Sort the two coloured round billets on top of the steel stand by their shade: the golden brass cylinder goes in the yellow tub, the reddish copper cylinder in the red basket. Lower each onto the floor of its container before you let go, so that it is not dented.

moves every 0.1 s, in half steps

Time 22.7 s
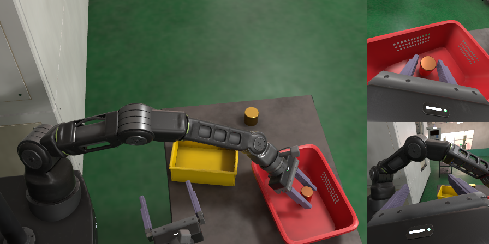C552 R482773410474507596595485527110e438759287 L587831436568569474464500407052e463750446

hold
L499472501
L496446507
L487430523500496500500
L476432545499492499528
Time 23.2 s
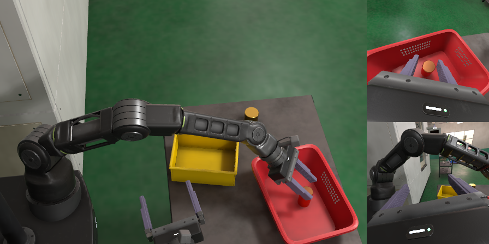C552 R482773410474507596595485527110e438759287 L585819439568568475466500406052e460745445

L465446567500488497500
L454466588500484497500
L452482594500484497500
L452490597500484497500
L451496598499482499500e471470536
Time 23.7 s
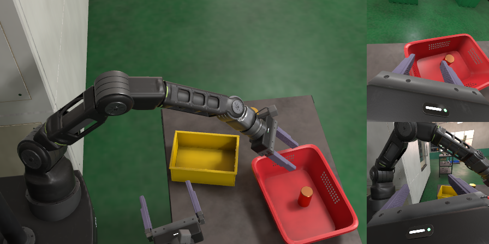C552 R482773410474507596595485527110e438760287 L574812463574566485480500402077e450731455

L451500598499482499500
L452502597501484499500
L451504595501484499500
L449506597500482497500
L451508595500482497500
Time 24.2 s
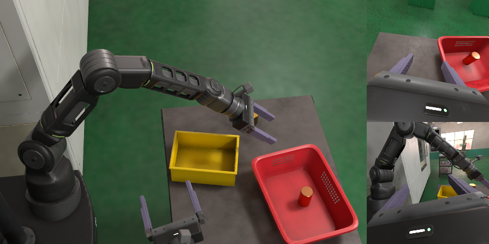C552 R482773410474507596595485527110e438759287 L561814490576564498497500400080e441725468

L451510595500484497500
L451512595500484497500
L452518594500482497500e484502534
L456522584500484497500
L466526563500488500500
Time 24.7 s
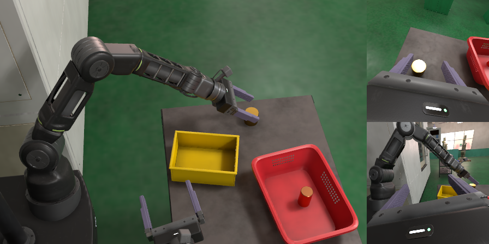C552 R482773410474507596595485527110e438759287 L549819515577563510512500401080e435724479

L477528541500492500500
L488518519
hold
hold
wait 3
L499498499
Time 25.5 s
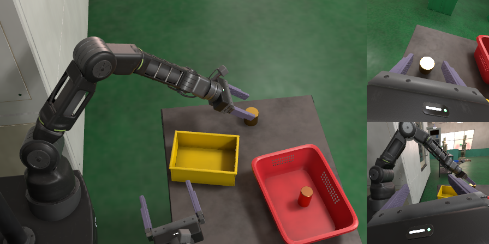C552 R482773410474507596595485527110e438759287 L547822519577563511515500401080e436726480

L500498497
hold
hold
hold
L507510501
L519524503500500500488
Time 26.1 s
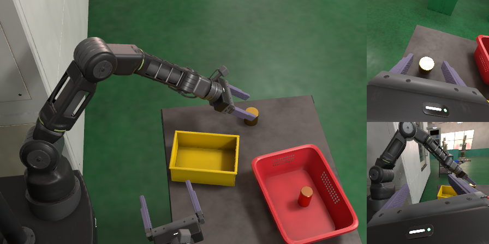C552 R482773410474507596595485527110e438759287 L547822518577563511515500401080e437727480

L523538504
L523542504500500497460
L516536503500500497460
L506526502500498500460
L500512500500498500460
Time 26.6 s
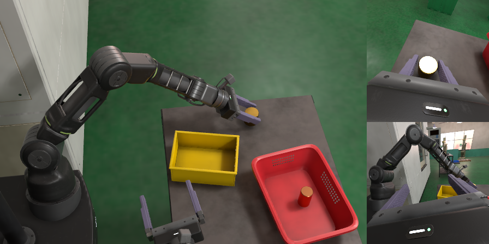C552 R482773410474507596595485527110e438759287 L553833519577562511515500401050e445734480

L499502499500500500460
L497500500500500500490
L497500500500500500490
L497500500500500500490
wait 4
L497474500
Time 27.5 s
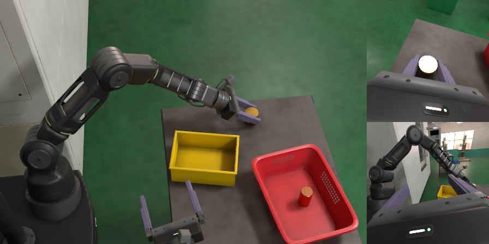C552 R482773410474507596595485527110e438759287 L553833519577562512515500401046e446734480

L496446496
L490412481500504497500
L476402460500506497500
L464416441501510499500
L454438422501512499500
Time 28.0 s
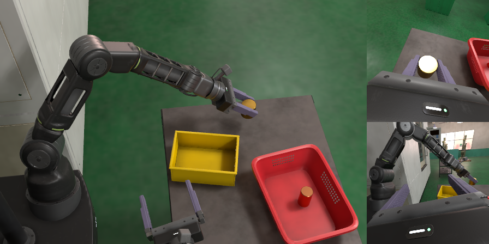C552 R482773410474507596595485527110e438759287 L548815512577563509511500401046e432723480

L449456412499514499500
L446464407499516499500
L443472404500516500500
L443478404500516500500
L443484404500514500500
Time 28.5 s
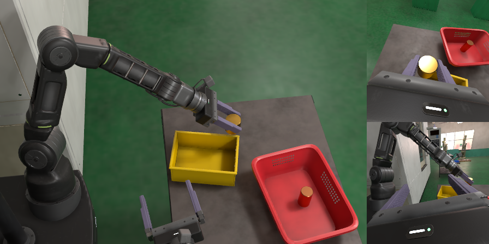C552 R482773410474507596595485527110e438760287 L533807488578563498498500400046e413714478

L448492408499514499500
L457504428500512497500
L470510449500508497500
L484506473
L492500491
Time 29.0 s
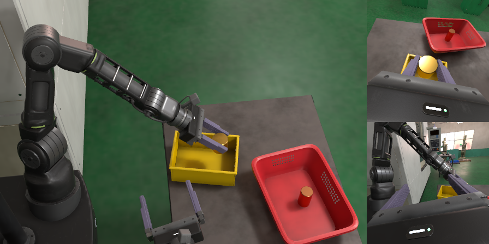C552 R482773410474507596595485527110e438760287 L524808471578562492489500401046e406711476

hold
hold
hold
hold
L499518499
L500548497
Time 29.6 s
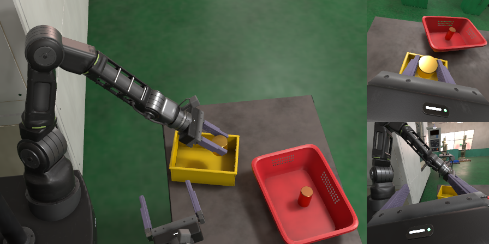C552 R482773410474507596595485527110e438759287 L524812471578562491489500401046e408711476

L499574499
L497584500e590518462
L495574503501500501500e579520465
L494550500e554520478
L494528500
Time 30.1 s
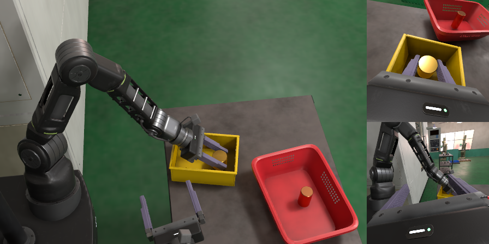C552 R482773410474507596595485527110e438759287 L524831471578563492489500401046e428716467

L496512499
L497502500
hold
hold
L497502500500500500516
hold
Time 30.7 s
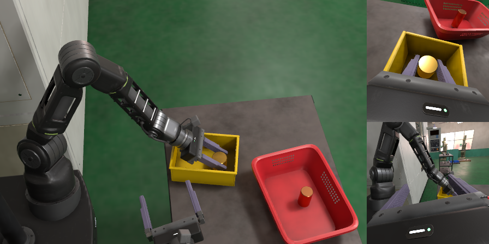C552 R482773410474507596595485527110e438759287 L524832471578562491489500401046e430717467

hold
hold
hold
hold
L496488502
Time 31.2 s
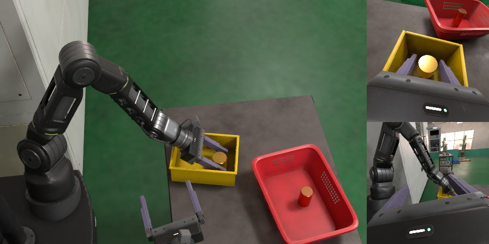C552 R482773410474507596595485527110e438759287 L524833471578563491489500401062e430717467

L497468500
L497446500
L494426500
L490414499500500500540
L484412497499500501540
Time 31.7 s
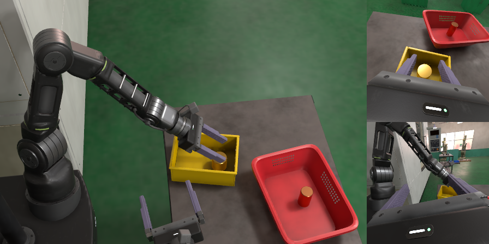C552 R482773410474507596595485527110e438759287 L523817471578562492489500401062e413712473

L480414496500502503540
L477416496501502501540
L479428497500500500538
L481446497
L490466496499500501500
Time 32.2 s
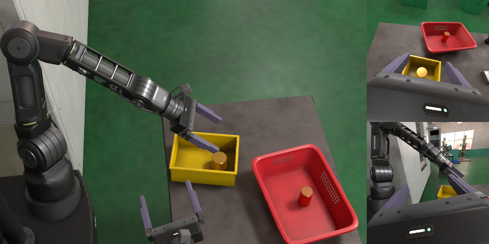C552 R482773410474507596595485527110e438759287 L518796470577563491489500401104e392712482

L494486498
hold
hold
hold
hold
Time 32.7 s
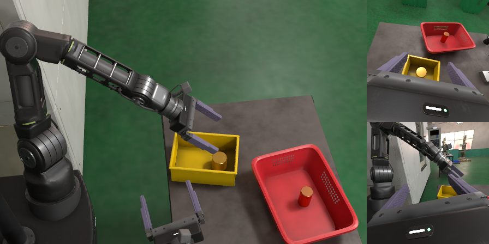C552 R482773410474507596595485527110e438759287 L517795470576564491489500401110e390713483

hold
hold
hold
hold
hold
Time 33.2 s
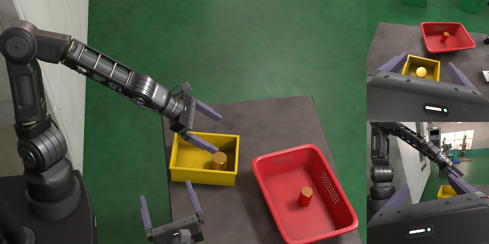C552 R482773410474507596595485527110e438759287 L517795470576564491489500401110e391713483

done
